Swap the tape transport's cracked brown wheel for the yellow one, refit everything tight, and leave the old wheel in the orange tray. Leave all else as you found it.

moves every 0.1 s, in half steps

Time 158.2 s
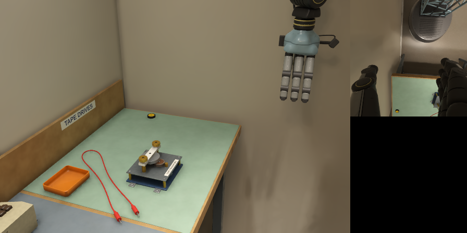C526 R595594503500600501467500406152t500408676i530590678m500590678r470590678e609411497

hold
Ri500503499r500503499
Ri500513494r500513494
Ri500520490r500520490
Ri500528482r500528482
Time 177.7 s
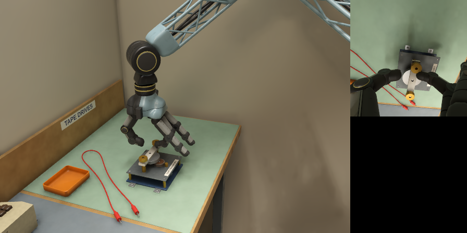C526 R479630475500600500596500472035t500471658i530624657m500529661r470622660e576502498

R507500551
R489500551m500494499
R502500533m500492498
R533500507m500492497
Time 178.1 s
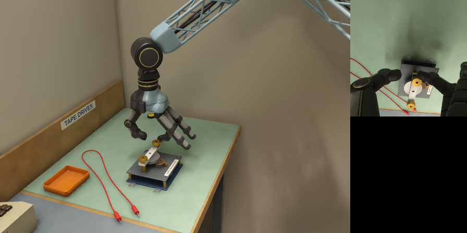C526 R480631485500600500596500472033t500471658i530624657m500528661r470622660e579503501

R560498488m500497499
R566496483m500501500
R535500478
R492500473e488504496
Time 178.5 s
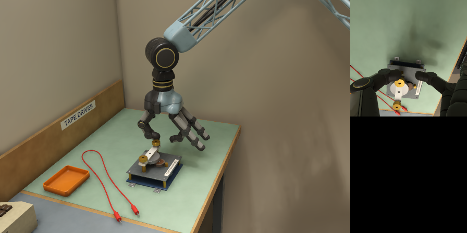C526 R491631482500600501596501473031t500471658i530624657m500526660r470622660e585497501

R468500465
R472502455
R495502442
R512502442
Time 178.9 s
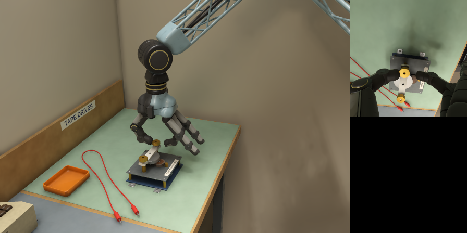C526 R486630475500600500596500472036t500468659i530624657m500526660r470622660e580498498

R502502467t500505499
R471500496t500505499
R442500516
R436502522t500501500
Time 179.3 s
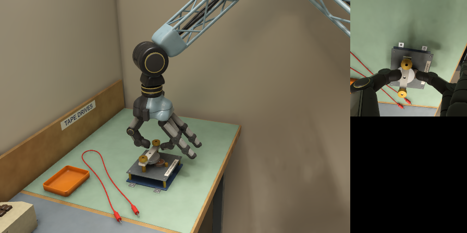C526 R482630472500600500596500473031t500472658i530624657m500526660r470622660e576500497

R465500522t500499500
R506500526
R527498532e531496518
R525498542
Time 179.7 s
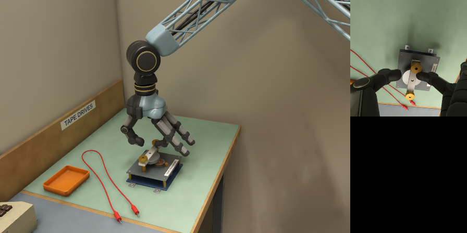C526 R479630475500600500596500473035t500471658i530624657m500529661r470622660e575502498

R507500551
R489502551m500493499
R503500531m500491498
R534500506m500491497
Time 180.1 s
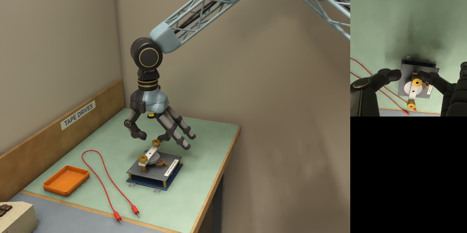C526 R480631485500600500596500472034t500471657i530624657m500528661r470622660e579504501

R560498488m500497499
R566498483m500501500
R533500479
R493500475
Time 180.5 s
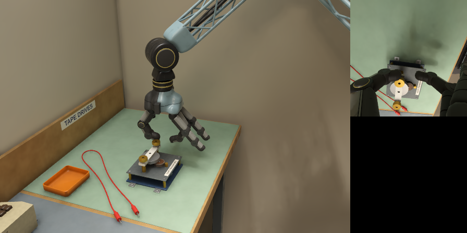C526 R491631482500600501596501473031t500471658i530624657m500525660r470622660e585497501

R468498465
R472500455e472510489
R495500446
R514502447t500504500
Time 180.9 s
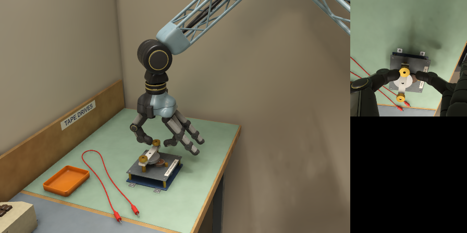C526 R486630474500600500596500472035t500468658i530624657m500526660r470622660e580498498

R501500470
R470496499t500504499
R464494529t500502500
R489494545t500500499
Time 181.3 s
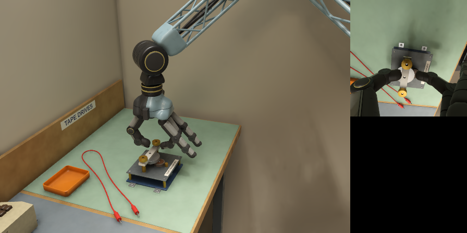C526 R483630472500600500596500473031t500472658i530624657m500526660r470622660e577499497

R510492539t500499500
R510496520
hold
hold
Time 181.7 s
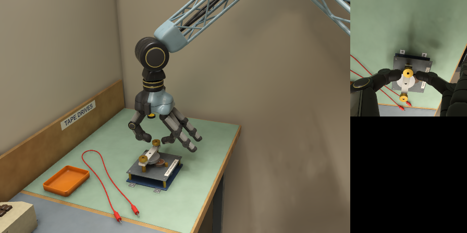C526 R484629477500600500596500473032t500471658i530624657m500526660r470622660e580499499

hold
hold
hold
Rt500503500m500498500r500503497
Rt500505500m500496500
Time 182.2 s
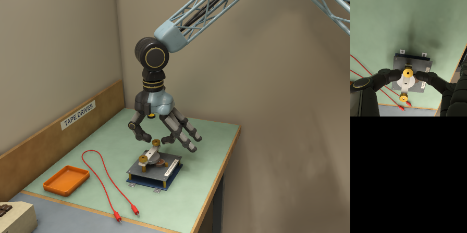C526 R484629477500600500596500473030t500472658i530624657m500525660r470621660e580499499

Rt500505500
Rt500504500m500496500
R502500499500498500500t500503500m500496500
Rt500503500m500496500
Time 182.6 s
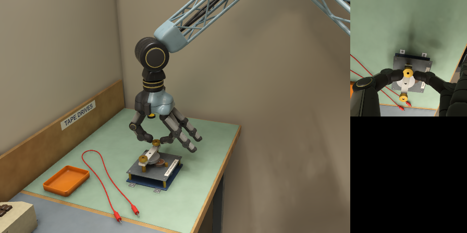C526 R484629477500600500596500473021t500476658i530624657m500521660r470621660e580499499

Rt500503500m500496501
R500500500t500498500m500496501
Rm500499500
Rt500502498i500499501m500497498r500503497
Rt500504498i500494505m500496497r500500499
